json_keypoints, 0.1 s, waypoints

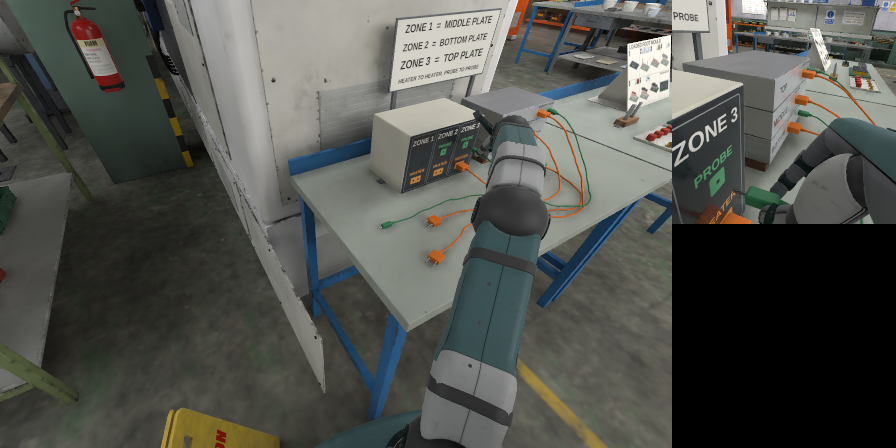R 715 -503 117, 59 8 -80, 24 -97 7, 2, tips 15 33 124, 16 57 126, 7 44 65. Base. Head -15 42. Camera 21 151 575, 72 -19 -67, -26 -97 0
{"arm": {"points": [644.0, -513.0, 213.5, 712.7, -492.2, 116.7, 717.9, -513.5, 118.3], "thumb": [14.8, 33.4, 124.4], "index": [15.9, 57.0, 125.9], "middle": [6.9, 44.0, 64.7]}, "base": [0.0, 0.0, 0.000], "head": [-0.263, 0.733]}

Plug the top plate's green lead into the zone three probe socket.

{"arm": {"points": [652.0, -513.2, 212.2, 722.6, -489.1, 117.6, 726.5, -508.7, 117.7], "thumb": [15.8, 40.1, 122.6], "index": [16.9, 50.6, 123.6], "middle": [6.8, 44.0, 64.8]}, "head": [-0.262, 0.730]}
